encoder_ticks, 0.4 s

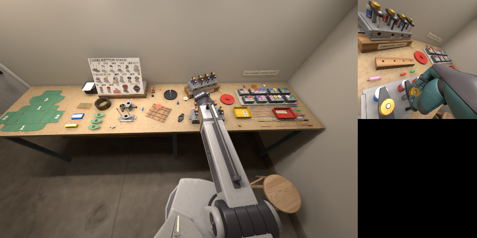R joints -26 87 76 -32 -68 65, 649 205 976, -1 2 -100, 85 -52 -1, 16, tips 16 30 122, 24 62 123, 6 62 122, -8 29 64, -17 31 56. Torso joints 709. Base. Camera 22 197 1678, 54 19 -82, 34 -94 0
1750,3035,76,1684,1269,2785,16,16,30,122,24,62,123,6,62,122,-8,29,64,-17,31,56,709,0,0,2048

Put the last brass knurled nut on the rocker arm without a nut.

1725,3040,172,1658,903,3288,2,17,48,116,22,52,120,6,52,118,-8,29,62,-17,31,57,709,0,0,2048
